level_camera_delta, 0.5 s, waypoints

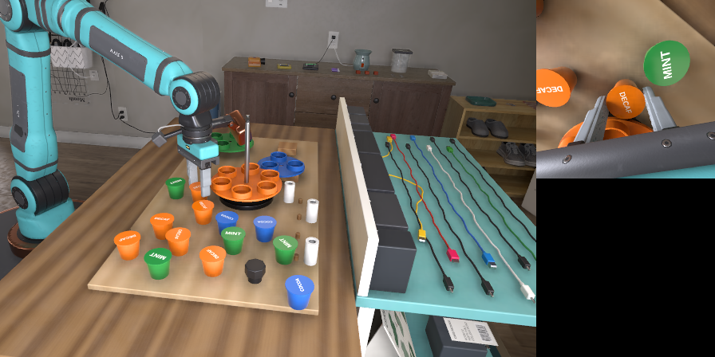R -146 440 815, 0 100 0, -63 0 78, 47. Camera 492, 2 45 89, 100 -4 0

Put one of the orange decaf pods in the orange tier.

R502467500500490500497
